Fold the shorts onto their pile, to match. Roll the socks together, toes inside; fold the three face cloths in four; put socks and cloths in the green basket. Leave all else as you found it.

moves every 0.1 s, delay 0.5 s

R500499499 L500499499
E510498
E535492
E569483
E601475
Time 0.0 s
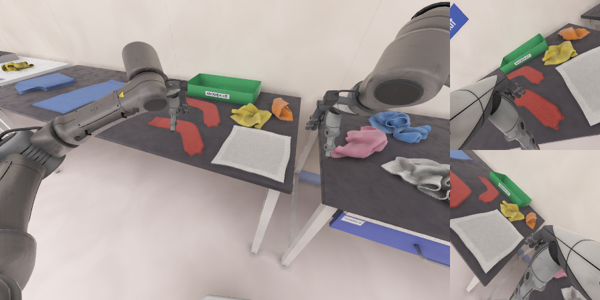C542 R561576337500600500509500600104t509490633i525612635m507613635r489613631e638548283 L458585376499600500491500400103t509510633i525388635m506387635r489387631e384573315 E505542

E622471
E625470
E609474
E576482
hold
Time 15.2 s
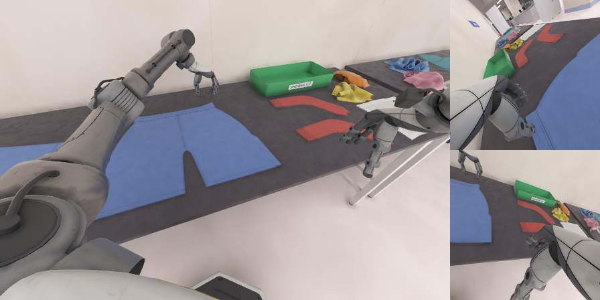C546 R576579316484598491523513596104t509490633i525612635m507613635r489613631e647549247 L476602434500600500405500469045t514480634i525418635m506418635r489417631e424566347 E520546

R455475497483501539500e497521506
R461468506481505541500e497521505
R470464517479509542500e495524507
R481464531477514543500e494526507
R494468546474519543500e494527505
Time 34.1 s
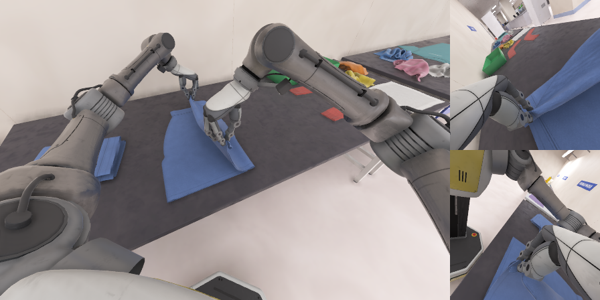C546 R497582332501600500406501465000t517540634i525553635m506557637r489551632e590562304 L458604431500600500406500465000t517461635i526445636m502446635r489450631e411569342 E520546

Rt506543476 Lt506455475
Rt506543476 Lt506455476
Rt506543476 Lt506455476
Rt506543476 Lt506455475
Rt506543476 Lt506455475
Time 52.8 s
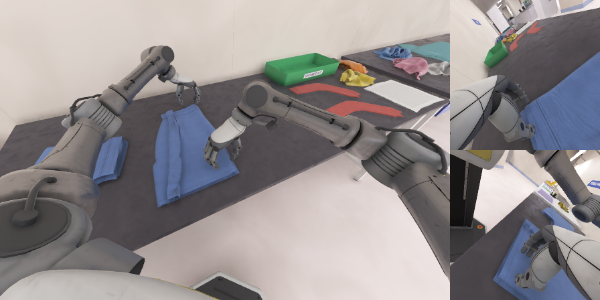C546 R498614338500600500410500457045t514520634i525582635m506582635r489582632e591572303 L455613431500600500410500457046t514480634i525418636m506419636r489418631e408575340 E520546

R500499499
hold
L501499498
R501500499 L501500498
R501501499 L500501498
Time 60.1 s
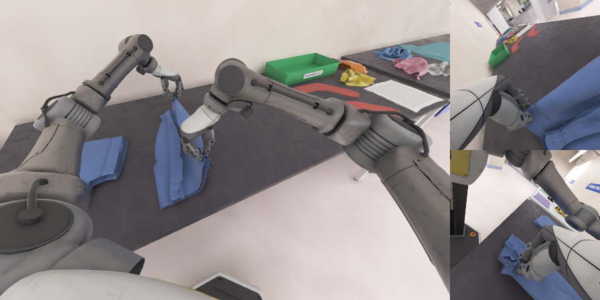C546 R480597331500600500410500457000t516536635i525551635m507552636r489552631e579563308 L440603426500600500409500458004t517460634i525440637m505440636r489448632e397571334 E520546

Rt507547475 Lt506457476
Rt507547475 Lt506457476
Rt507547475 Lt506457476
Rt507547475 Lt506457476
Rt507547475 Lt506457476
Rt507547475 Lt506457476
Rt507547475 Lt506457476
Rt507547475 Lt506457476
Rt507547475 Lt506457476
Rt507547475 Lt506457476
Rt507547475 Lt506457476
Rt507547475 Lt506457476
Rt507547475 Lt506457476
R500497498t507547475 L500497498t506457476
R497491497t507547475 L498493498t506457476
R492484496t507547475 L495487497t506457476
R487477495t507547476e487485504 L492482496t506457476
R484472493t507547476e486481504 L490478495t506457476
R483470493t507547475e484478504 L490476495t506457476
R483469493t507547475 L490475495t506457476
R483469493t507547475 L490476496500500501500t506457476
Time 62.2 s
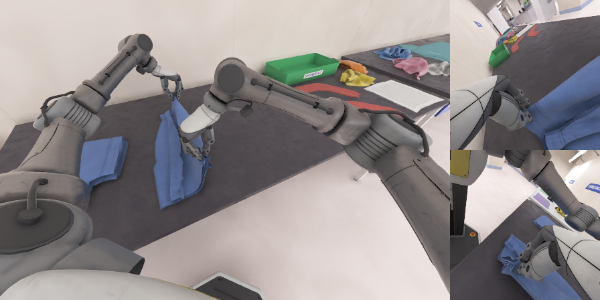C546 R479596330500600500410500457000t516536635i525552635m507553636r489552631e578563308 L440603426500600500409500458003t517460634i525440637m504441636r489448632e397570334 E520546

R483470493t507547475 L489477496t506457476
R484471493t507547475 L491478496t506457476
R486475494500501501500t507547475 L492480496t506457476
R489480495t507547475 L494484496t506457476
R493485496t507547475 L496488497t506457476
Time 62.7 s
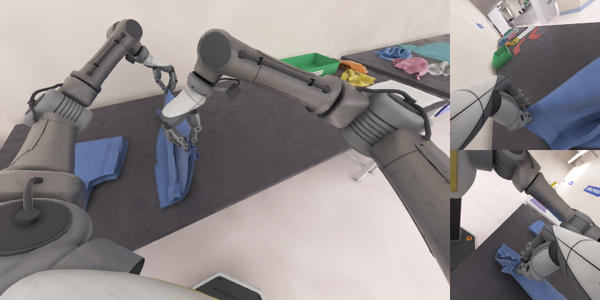C546 R471582328500600500410500457000t516536635i525552635m507553636r489552631e571552310 L435592424500600500409500458003t517460634i525440637m504441636r489448632e395565334 E520546

R497491497t507547475 L498493498t506457476
Rt507547476 Lt506457476
Rt507547475 Lt506457476
Rt507547475 Lt506457476
Rt507547475 Lt506457476
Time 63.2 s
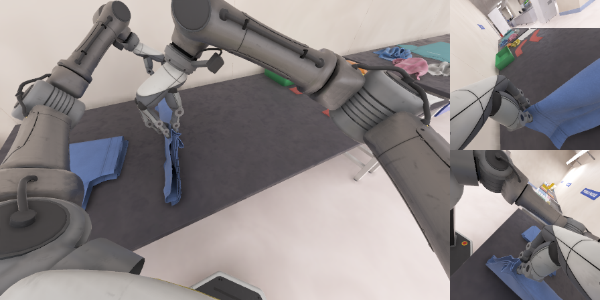C546 R463569325500600500409500458000t516536635i525552635m507553636r489552631e563544311 L430582423500600500409500458003t517460634i525440637m504441636r489448632e394560334 E520546

Rt507547476 Lt506457476
Rt507547476 Lt506457476
Rt507547475 Lt506457476
R503500500t507547475 L502500499t506457476
R508503503t507547475 L506503502t506457476
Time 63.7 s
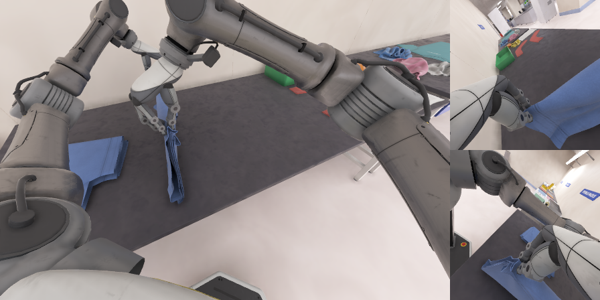C546 R462567325499600500409499458000t516536635i525552635m507553636r489552631e562543311 L429581423499600500409500458003t517460634i525440637m504441636r489448632e394559334 E520546

R514506506500499500500t507547475 L510507505500499500500t506457476
R520509509t507547475 L514509507t506457476
R522511511t507547475 L516511508t506457476
R522512511t507547475 L516512508501500500500t506457476
R521513510501500499500t507547475 L515512507501499500500t506457476
R520514509t507547475 L514512507t506457476
R519515509t507547475 L514511506501498500500t506457476
R519517509t507547475 L515511507t506457476
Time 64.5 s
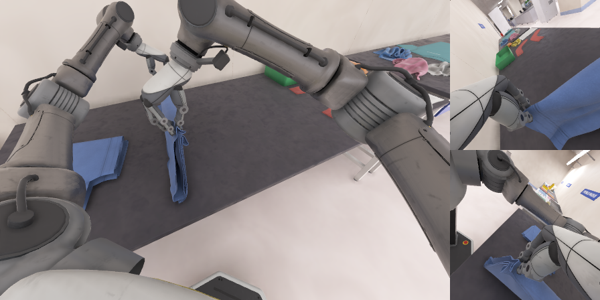C546 R467570328499600500410499457000t516536635i525552635m507553636r489552631e566545311 L433584425500600500410500457003t517460634i525440637m504441636r489448632e396561335 E520546

R519518508t507546476e510512498 L515512506501498500500t506457476
R519519508500500500500t507546476e510510498 L515512506t506457476
R519519508t507546476 L514512506500498500500t506457476
R518519508t507546476 L514512506500498500500t506457476
R519518509t507546476 L514510506t506457476
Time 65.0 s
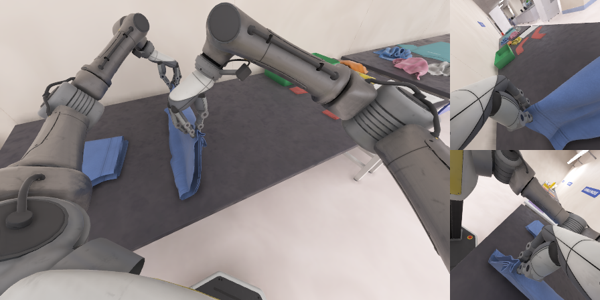C546 R477578334500600500410500457000t516537635i525552635m507552636r489552631e573551310 L440591430500600500411500455003t517460634i525440637m504441636r489448632e402564338 E520546

R519518508t507546476 L514511505501498500500t506457476
R519518508t507546476 L514510505t506457476
R519517508t507546476 L514510505500498500500t506457476
R520517508t507546476 L513510506500498501500t506457476
R520516509t507546476 L514509505500498501500t506457476
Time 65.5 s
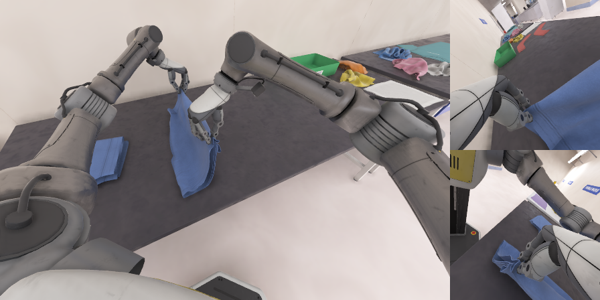C546 R487589339500600500410500457000t516537635i525552635m507552636r489552631e580558308 L447599434500600500412500453003t517460634i525440637m504441636r489448632e408567341 E520546

R520516509t507546476 L514509505501498500500t506457476
R520516509t507546476 L513508505501498500500t506457476
R521515509t507546476 L513509505500498500500t506457476
R521515509t507546476 L514508504500498500500t506457476
R520514508t507546476 L514507504501498500500t506457476
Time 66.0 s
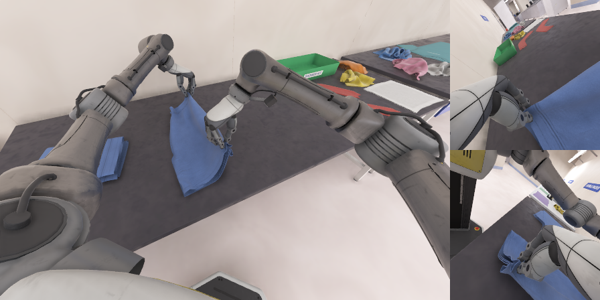C546 R495598344500600500410500457000t516537635i525552635m507552636r489552631e585565306 L454605437500600500413500450003t517460634i525440637m504441636r489448632e414570343 E520546

R519513507t507546476 L511506504501498500500t506457476
R516511506t507546476 L510505503500498500500t506457476
R512508505t507546476 L508503501t506457476
R508505503t507546476 L506501500t506457476
Rt507546476 Lt506457476
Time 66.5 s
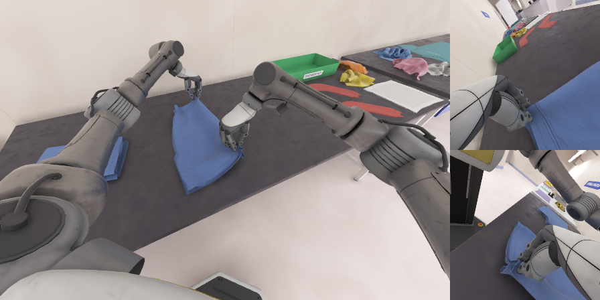C546 R507608350500600500410500457000t516537635i525552635m507552636r489552631e589570304 L461611441500600500415500447003t517460634i525440637m504441636r489448632e421571345 E520546

R502500499t507546476 Lt506457476
Rt507546476 Lt506457476
Rt507546476 L500498498500499500500t506457476
Rt507546476 Lt506457476
Rt507546476 Lt506457476
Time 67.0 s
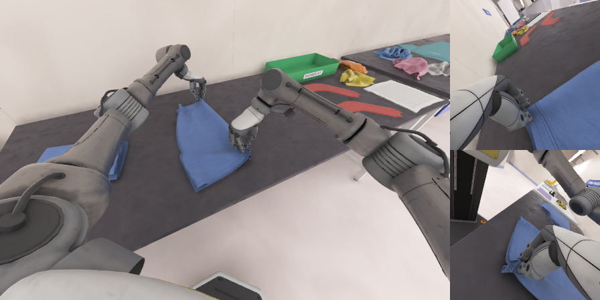C546 R513613354500600500410500457000t516537635i525552635m507552636r489552631e591572302 L465614444500600500416500445003t517460634i525440637m504441636r489448632e426571346 E520546

Rt507546476 Lt506457476
R500499498t507546476 L500499497t506457476
R498501497500500501500t507546476 L499501496500500501500t506457476
R497504497499500502500t507546476 L497503496t506457476
R496506496499500502500t507546475 L496505495499500502500t506457476
R495507496499500503500t507546476e497505501 L495506495t506457476
R494508495499500503500t506546476 L495506495499500502500t506457476
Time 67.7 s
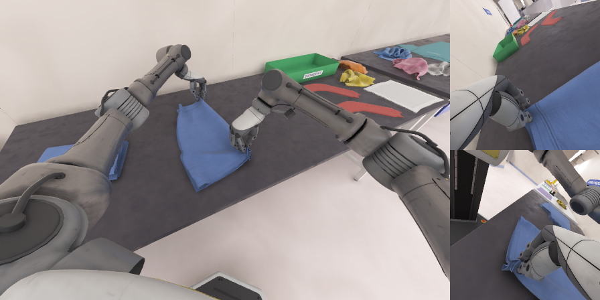C546 R514614354500600500410500457000t516537635i525552635m507552636r489552631e592572302 L466614444500600500417500444003t517460634i525440637m504441636r489448632e427571346 E520546

R495508496498500503500t506546476 L494506495499500502500t506457476
R495507496t506546475 L496505495t506457476
R496506496499500502500t506546476 L496505495499500501500t506457476
R497505496499500502500t506546476 L497503496t506457476
R498503497t506546476 L499502497t506457476
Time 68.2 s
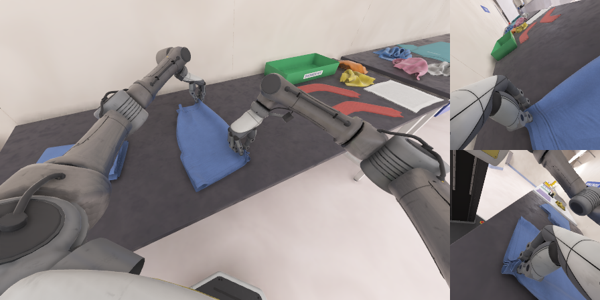C546 R512616353497600499410497457000t516537635i525552635m507552636r489552631e591574302 L464616443498600499417498445003t517460634i525440637m504441636r489448632e426572346 E520546

Rt507546475 L500500498500500501500t506457476
R500502498t507546475 L500500498t506457476
Rt507546475 Lt506457476
Rt507546475 Lt506457476
Rt506545477i493477488m498487493 Lt506458478i495527487m501514493
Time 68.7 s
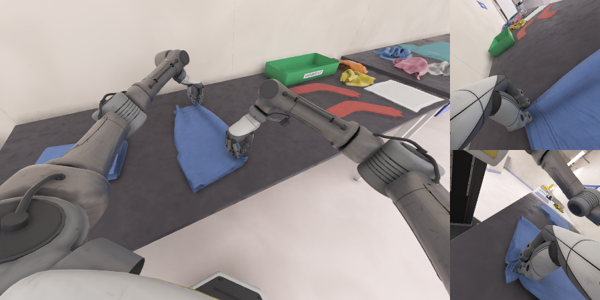C546 R510619352493600496410492457000t516537635i525552635m507552636r489552631e591577302 L461619442496600497417495445003t517460634i525440637m504441636r489448632e424574346 E520546

R501502498500500501500t503530486i497490494m499498496r499508502 Lt503472487i497515492m502504496r500492501
R501503498t499504497i500512500m500517501r499519502 L501500498499500501500t499500497i500492499m502489499r500477502
R501503499499500502500t497485499i500524500m500522500r500523501 Lt497517500i500481499m502484499r500476500
Rt497479500i500523500m499526500r500523500 L501500499499500501500t496522500i500480499m501483499
R502500500t496477500i499521499m499517499r500513498 L502499499t496523501i499482499m501486500r500491498
R504499500t497484499i499509500m500508500 L504498499t499509500i499488499m500492500r500494499
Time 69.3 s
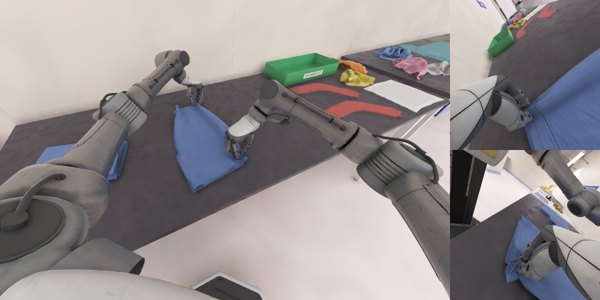C546 R509619352493600496410492457000t516537635i525552635m507552636r489552631e590577302 L461620442495600497417495445003t517460634i525440637m504441636r489448632e424574346 E520546

R506499501500500501500t498489499 L504499500500499501500t500501500m500497500
R506500501t499494500r500501500 L504499500
R506501501t500502501r500499500 L505499500t501495500i500497500r500501500
R506501501t501516499i500495499m500498499r500496500 L504500500t501487498i500505500m500502500
R506501501499501501500t500502501i500499500m500499500r501500500 L504500500500499501500t502479496i500511500m500505499
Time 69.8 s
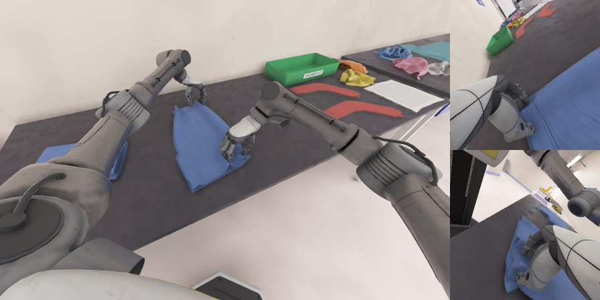C546 R510620352491599495410489457044t514520633i525580635m506581635r488580632e591579301 L462620442494600496417493445046t513481634i525418635m507420635r489422631e427572346 E520546

R506502501t500502501r500501500 L504500500t502477494i500514499m500506499
R506501501t500506500i500496500m500497500r500500501 L504500499t501486496m500505499r500502500
R506502501t499497501i500501500m500501500r500501500 L505499499500500501500t499497500i500504500m500503500r500505500
R506502501500500501500m500501500r500501500 L505500500499499501500t498504503i500500501m500502501r500505500
R506502501t498492501 L505500500t498507503i500498501r500504500
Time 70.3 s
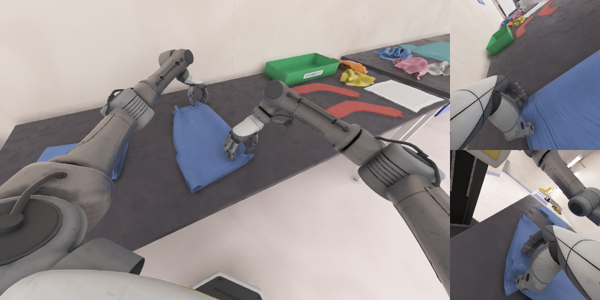C546 R512620353490599495410489457042t514522633i525579635m507580635r488579631e592579301 L463620443494600495417492444039t515473633i524415635m507419635r489420631e430571347 E520546

R507503502t498491501 L504500499t498505502m500501501r500504500
R507503502499500501500t498490501 L504501499t499503501m500501500
R507503501t498489501 L504501500500499501500t499503501r500503500
R507503501t498488501 L504500499i501498501
Rt498488501 L503500498t499502501m500500501
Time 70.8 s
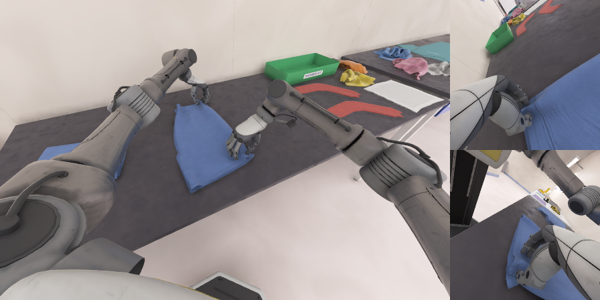C546 R515621354488599495410487458037t515526633i525580635m507580635r489581631e593579301 L465621444493600494418490443019t517461632i524426634m507426634r489425631e435569349 E520546

Rt498488501
Rt498488501
Li500499500r500501500
R502502500t498488501 L501498496
R502495499500501499500t498489501 L500490496501499499500t499503500i500498500m500498500r500497500
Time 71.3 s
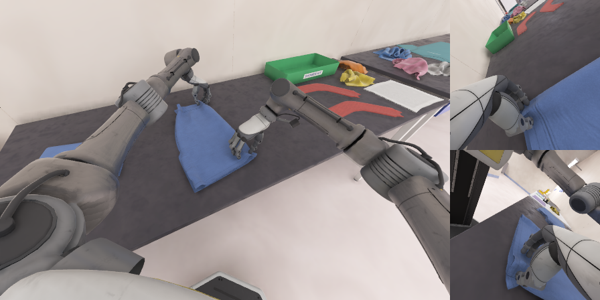C546 R517620355487599494410486458040t514524633i525580635m507581635r489581631e593579301 L467621446492599494419490443025t516467634i525425635m507427634r489429631e441566350 E520546

R501486499500503498500t498490501 L499482495501497498500t499508500i500495500m500494500r500491500
R500479498501505497500t499495501 L499477493502495497500t498511500i500494500m500492500r500488500
R500476498501507497500t501505500 L499476493503492497500m500493500
R502479499501510498500t501509499 L498481493502487498500
R504483500500513499500t501509499 L498486495501483499500
R506487502500515499500 L499489495501481499500
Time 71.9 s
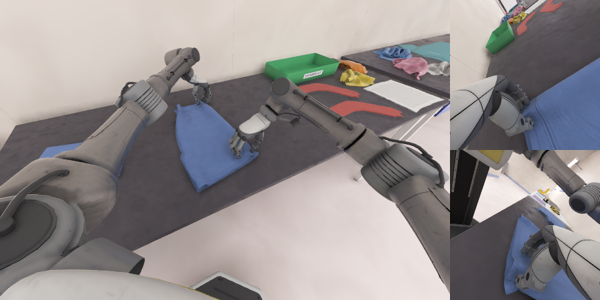C546 R517620355488599495410487458048t513516634i525580635m507581635r489581631e593578300 L467619446492600494419490442027t515469634i525424635m507427635r489430631e439567349 E520546

R508487503500515499500 L499490495501481500500
R509487504500515499500 L497490495501481500500
R511488504500514499500e513490495 L497491495501481500500
R513489506500514499500e512491495 L496492495501481499500
R514489507500515499500 L496492495501481500500
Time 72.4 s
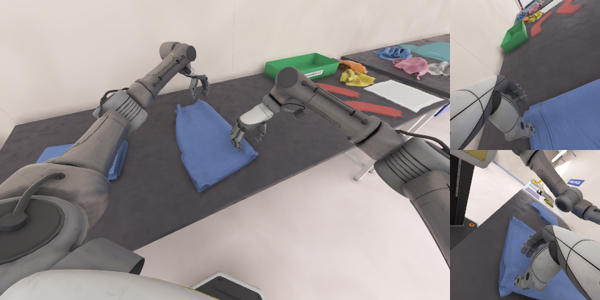C546 R518610355492600497404492472045t513519634i525580635m507581635r489581631e598573299 L466610444496600497431495428045t514480634i525418635m507418635r489418631e424572346 E520546

R516490509500515499500 L495492495501482500500
R518491509500514499500 L496494495501482500500
R519491510500514499500 L495495495500481500500
R520492511500515498500 L495495495500481500500
R523493512500515498500 L494495495501481500500
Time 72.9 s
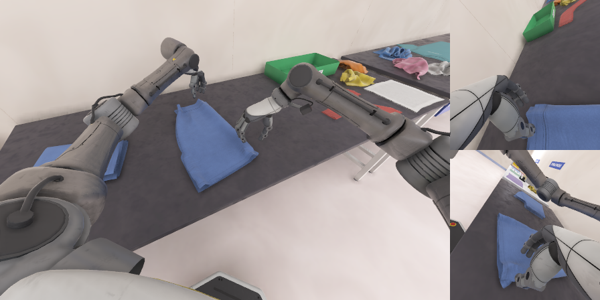C546 R523604358494600498400494498044t514521634i525580635m507581635r489581631e605569296 L465606442498600497460497409045t514480634i525418635m507418635r489418631e418576343 E520546

R524494513501514498500 L494495495501481500500
R526496514501514499500 L494496495501482500500e505499502
R526497515500514499500 L494496495501482500500
R526497515500514499500 L493497495501483500500
R523497513500512498500 L494498495500485500500
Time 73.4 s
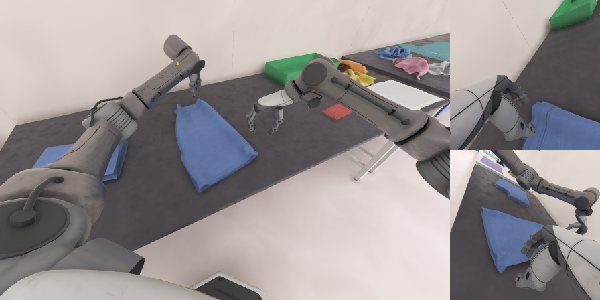C546 R532600364496600499403497525044t514521634i525580635m507581635r489581631e611566293 L462603440499600498493498400045t514480634i525418635m507418635r489418631e417578342 E520546

R519499510500509499500 L495499496500488501500
R514499507501506499500 L497499497500492501500
R508499503 L498499497500496500500
R503499500500501500500
L500498498
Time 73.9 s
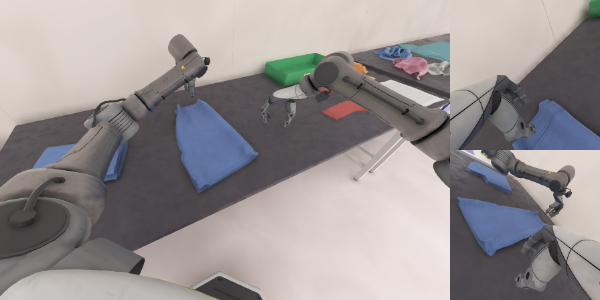C546 R545598373498600499413499548044t514521634i525580635m507581635r489581631e616564290 L458602438500600500526500403045t514480634i525418635m507418635r489418631e418579342 E520546

hold
R500499498
Lt500499500i500501500m500501500r500501500
L501502497500499500500
L501507495500496500500
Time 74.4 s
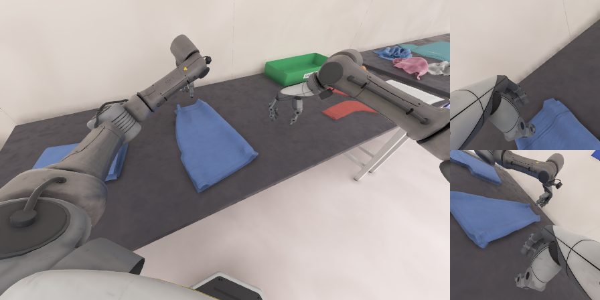C546 R551598376500600499418500557044t514521634i525580635m507581635r489581631e617563289 L456602437500600500538500408045t514480634i525418635m507418635r489418631e419580342 E520546

L501513492500494501500
L501517491501492501500
L502521491501492500500
L502521493500492500500
L502521495499493500500
L502518497500495500500
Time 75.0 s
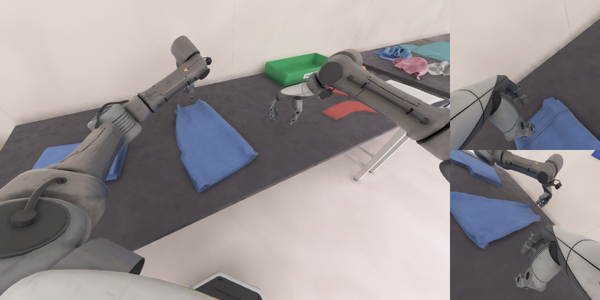C546 R551598376499600499418500557044t514521634i525580635m507581635r489581631e617563290 L456603437500600500539500408044t514479634i525419635m507419635r489419631e419581342 E520546

L501515497
L500511498500498501500
L500506498
hold
hold
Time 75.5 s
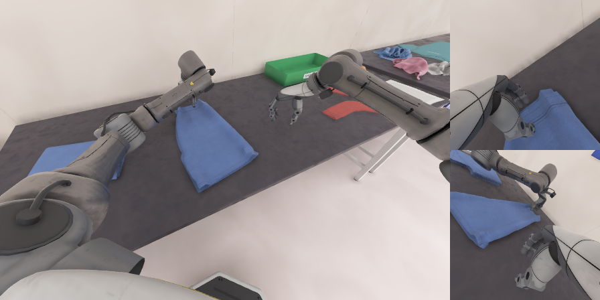C546 R551598376499600499418500557044t514521634i525580635m507581635r489581631e617563289 L457614433500600500552500415043t514479634i525419635m507419635r489419631e421588341 E520546

hold
hold
hold
L500498499
hold
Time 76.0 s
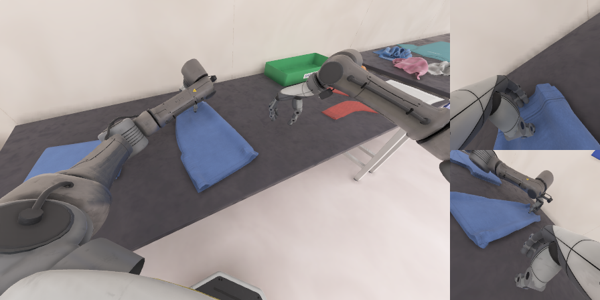C546 R551598376499600499418500557044t514521634i525580635m507581635r489581631e617563289 L457620433499600500555500416043t514479634i525419635m507419635r489419631e422590340 E520546

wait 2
L500500499
L500501499
L500502499
L501502499
L501502498
L500502498
R500499499 L500502499
L500502499
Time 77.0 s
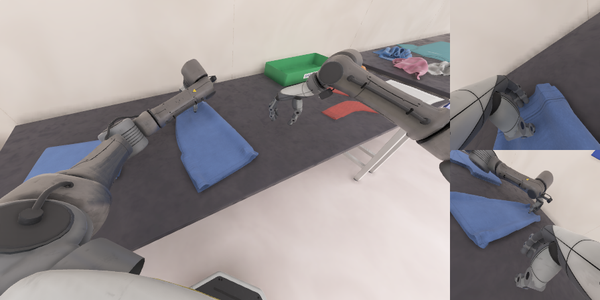C546 R551598376499600499418500557044t514521634i525580635m507581635r489581631e617563289 L457620433499600500555500416043t514479634i525419635m507419635r489419631e422590340 E520546

hold
Lm500500501
L500502499
hold
Li500500501
L500503498m500499501
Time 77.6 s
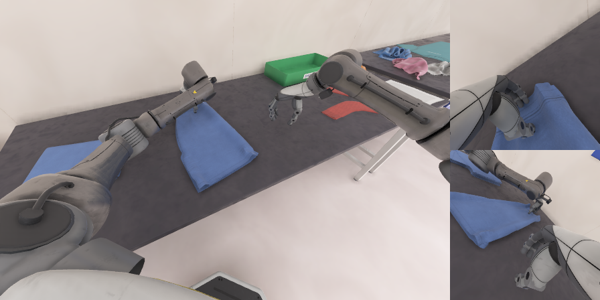C546 R551598376499600499418500557044t514521634i525580635m507581635r489581631e617563290 L457621433499600500555501416043t514479634i525419635m507419635r489419631e422591340 E520546

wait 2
Li500502500m500500501
L501503498t501496500i500506500m500504500r500504500
L501503497t501495500i500507500m500505500r500505500
L502503496t501495500i500507500m500506500
L502503496t501495500i500508499m500505500r500505500
L502503496t501495500i500508499m500505500r500505500
L502503495t501495500i500507499m500505500r500505500
L502503495t501495500i500506500m500505500r500505500
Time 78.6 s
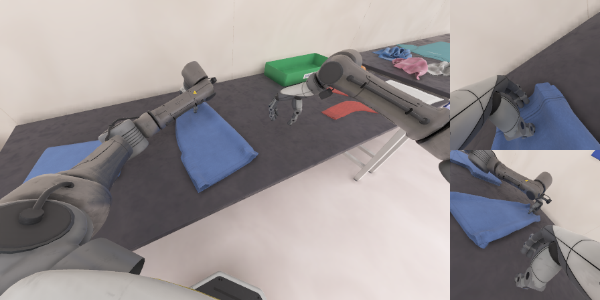C546 R551598376499600499418500557044t514521634i525580635m507581635r489581631e617563290 L457621434499600501555501416042t514479634i525421636m507420636r489419631e422591340 E520546

L502503495t501494500i500506500m500505500r500505500
L503503496t501494500i500506500m500505500r500505500
L503504496t501494499i500507499m500505500r500505500
L503503495t501494499i500507499m500505500r500505500
L502503495t501494499i500507499m500505500r500505500
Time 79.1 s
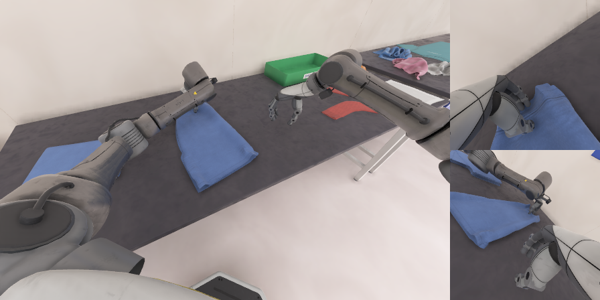C546 R551598376499600499418500557044t514521634i525580635m507581635r489581631e617563290 L458621432499600501555501416026t515472635i525430636m507429635r489428631e422592339 E520546

L502504495t501495500i499501500m499505500r500505500
L502504495t501495500m499505500r500505500
L503504495t501494500m499506500r500505500
L503504496t501493499m500501499r500505500
L502504496t501494499r500506500
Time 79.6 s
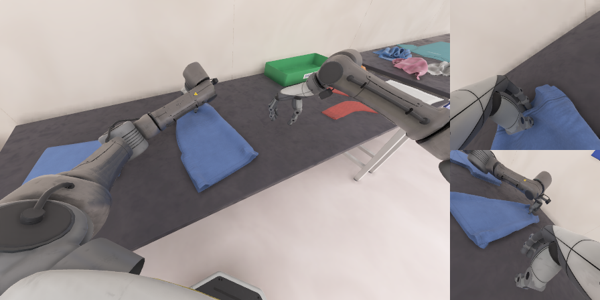C546 R551598376499600499418500557044t514521634i525580635m507581635r489581631e617563290 L459621431499600501555501417014t516466634i525437636m507435635r489435631e421593339 E520546

Lt502480493i499512496m500507497r500503500
Lt504466485i497521492m499513495
Lt506458477i496526488m499517493
Lt505463479
Lt505463479
